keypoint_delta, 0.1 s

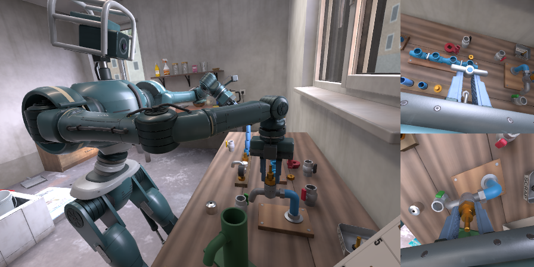R 182 296 487, -1 100 0, 91 1 -42, 27. L 175 159 789, 68 71 -21, -30 0 -95, 16. Base. Camera 1222, -2 28 96, 100 9 0

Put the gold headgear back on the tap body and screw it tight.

R500500500532500494470499502 L500500500504500515495500485
